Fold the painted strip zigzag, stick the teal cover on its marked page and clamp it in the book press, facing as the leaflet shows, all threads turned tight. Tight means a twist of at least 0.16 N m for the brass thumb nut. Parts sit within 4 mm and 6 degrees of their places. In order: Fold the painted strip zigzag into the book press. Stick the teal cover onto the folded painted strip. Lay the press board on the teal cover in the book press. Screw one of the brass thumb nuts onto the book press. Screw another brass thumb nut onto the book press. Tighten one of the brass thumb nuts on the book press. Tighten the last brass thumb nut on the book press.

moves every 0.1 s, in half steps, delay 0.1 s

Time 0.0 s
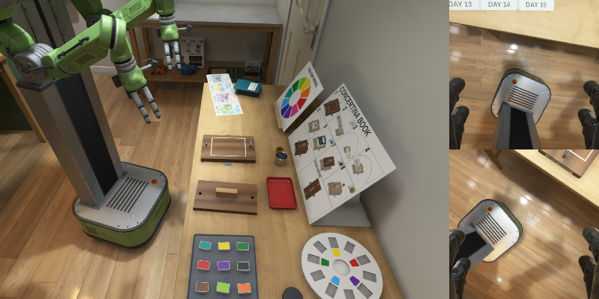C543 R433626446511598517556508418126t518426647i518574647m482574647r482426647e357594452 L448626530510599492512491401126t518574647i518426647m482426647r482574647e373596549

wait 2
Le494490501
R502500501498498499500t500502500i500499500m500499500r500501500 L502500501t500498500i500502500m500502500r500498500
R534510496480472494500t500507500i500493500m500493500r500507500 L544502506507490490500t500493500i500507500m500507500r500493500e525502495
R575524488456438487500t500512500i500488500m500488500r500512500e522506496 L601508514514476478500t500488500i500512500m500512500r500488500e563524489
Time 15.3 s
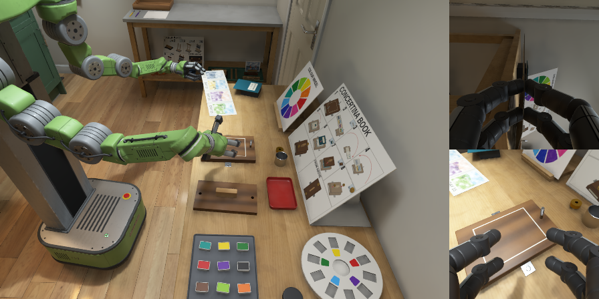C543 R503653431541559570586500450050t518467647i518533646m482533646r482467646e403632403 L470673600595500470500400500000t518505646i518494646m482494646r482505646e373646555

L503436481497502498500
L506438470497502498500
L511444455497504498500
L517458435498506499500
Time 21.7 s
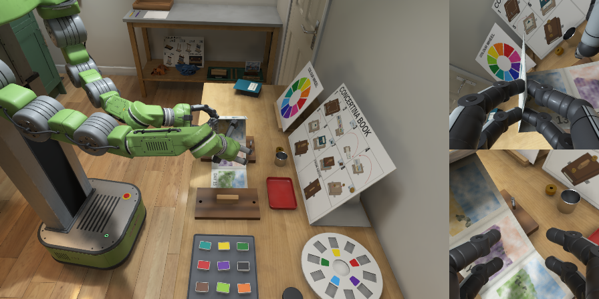C543 R513654423544570557579501439050t518467647i518533646m482533646r482467647e411620403 L491643445589524540499587450000t518506646i518495646m482492646r482504645e385637477

R505470489488510507500 L497570483547502498500m500520490r500485493
R507470490488512507500 L497574483546502499500
R501476513492510504500 L498556489536500500500
R492488555 L498528496
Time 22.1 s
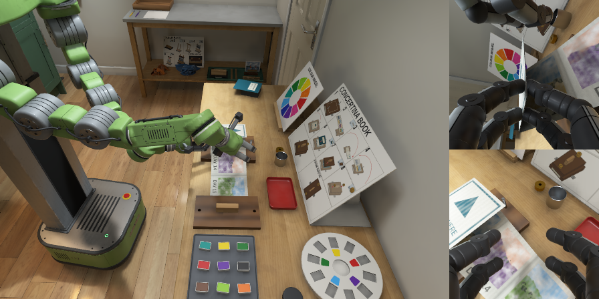C543 R515648420544576548574500432050t518467647i518533646m482533646r482467647e412615405 L491657441589509545500598482000t518506646i518495646m482493646r482505646e387640471

R486500589 L497504501504502501500m500519490r500483492
R486500601
R485502598
R487508592 L499496502498500499500
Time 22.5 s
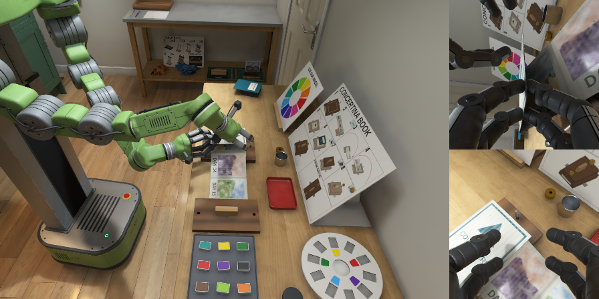C543 R513648437544576547573500432050t518467647i518533646m482533646r482467647e410621414 L491659441589507545499599487000t518506646i518495646m482493646r482505646e387640471

R488514576
R491522554
R493520532
R496512514
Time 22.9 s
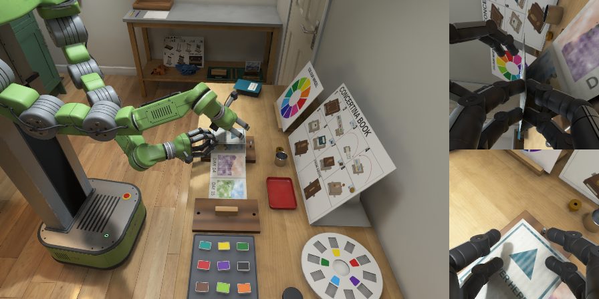C543 R511652451544576547573500432050t518467647i518533646m482533646r482467647e408624420 L491659441589507546500599486000t518506646i518495646m482493646r482505646e387640471

L497498501
hold
R497498501
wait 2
R498498503 L498500503
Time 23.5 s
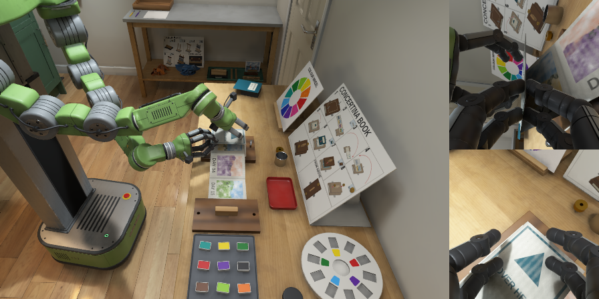C543 R511653452544576547573500432050t518467647i518533646m482533646r482467647e408625420 L491659441589507546500599486000t518506646i518495646m482493646r482505646e387640471

Rm500501501
hold
L499498502
hold
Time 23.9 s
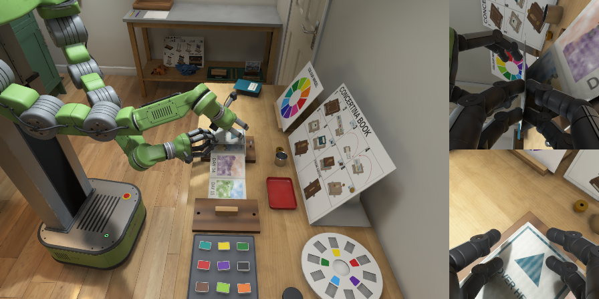C543 R511653452544576547573500432050t518467647i518533646m482534647r482467647e408625421 L491659441589507546500599486000t518506646i518495646m482493646r482505646e387640471

R497496498m500500499 L499498504
R497484486 L498496513497500501500
R501474469 L499494523496500499500
R506474451e512482474 L497494529493502500500
R505482438e513482466 L499494531491502499500
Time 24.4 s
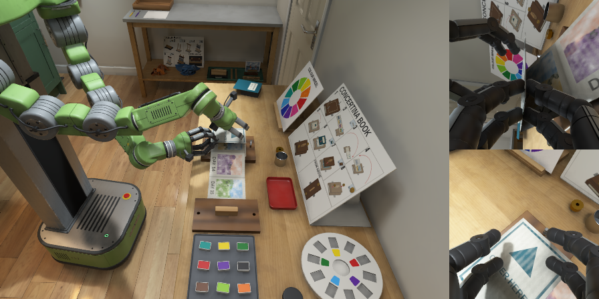C543 R511649448544576547573500432050t518467647i518533646m482533646r482467647e409622418 L491659444589508545500599484000t518506646i518495646m482493646r482505646e385642475

R507488428e513482463 L499494531493500500500
R507494425e514480461 L498492528493500500500
R508498423 L498494528493500500500
R506496430 L499492531491498499500
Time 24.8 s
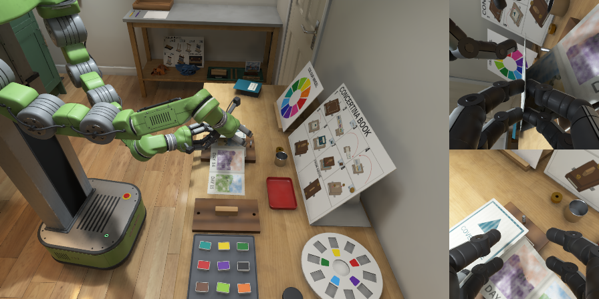C543 R513648433544576547573500432050t518467647i518533646m482533646r482467647e411619410 L491658450589511544499598478000t518506646i518495646m482493646r482505646e383643480

R498502460503496499500 L499488540481498499500
R487508494505494496500 L500480550471500500500
R483510515506492494500 L499476555464500500500
R483512518506492494500 L498476557464500500500
